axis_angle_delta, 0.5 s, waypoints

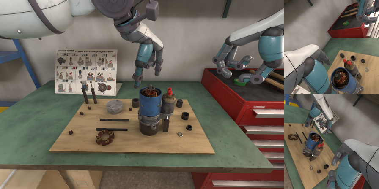R 570 -240 297, 0 0 -100, 84 54 0, 7, tips 24 39 134, 26 78 136, 9 54 93. L 659 -12 267, 2 2 -100, -81 58 0, 68, tips 22 3 154, 22 -116 155, 8 -54 93. Base. Camera 257 1 436, 86 2 -52, 2 -100 0

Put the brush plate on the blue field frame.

right position: 0.0 0.1 0.0; rotation: -0.99 -0.09 -0.12 0.1; thumb: 0.0 0.0 0.0; index: 0.0 0.0 0.0; middle: 0.0 0.0 0.0
left position: -3.0 9.6 -2.4; rotation: -0.02 0.04 -1.00 8.5; gripper: 5.0; thumb: 0.0 -1.2 0.0; index: 0.0 1.1 0.0; middle: 0.0 0.0 0.0
base: 0.0 0.0 0.0
